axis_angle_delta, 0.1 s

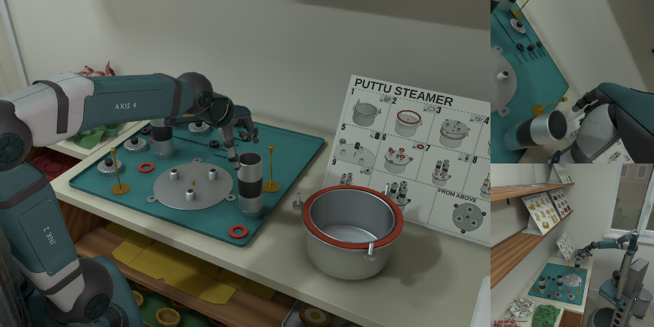R 462 165 185, 25 -14 -96, 77 63 11, 55, tips 15 -1 124, 16 95 125, 6 44 74. Base. Camera 60 -690 781, 35 75 -56, 90 -43 -2

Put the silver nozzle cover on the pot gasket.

position: -2.9 5.0 -2.3; rotation: -0.02 0.11 0.99 7.6; gripper: 5.5; thumb: 0.0 0.0 0.0; index: 0.0 0.0 0.0; middle: 0.0 0.0 0.0
